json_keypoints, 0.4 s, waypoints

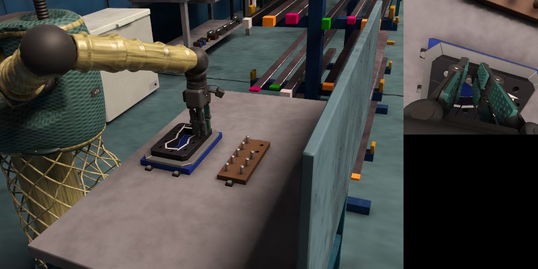R 644 -102 82, 1 0 -100, -16 -99 0, 18. Base. Camera 1035 -1237 687, -29 84 -47, 95 29 -8
{"arm": {"points": [642.4, -101.8, 201.6, 647.0, -82.8, 81.7, 640.9, -120.8, 81.6]}, "base": [0.0, 0.0, 0.000]}

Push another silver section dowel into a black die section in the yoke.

{"arm": {"points": [643.0, -101.5, 209.3, 646.8, -82.4, 89.4, 640.7, -120.4, 89.3]}, "base": [-0.2, 0.0, 0.000]}
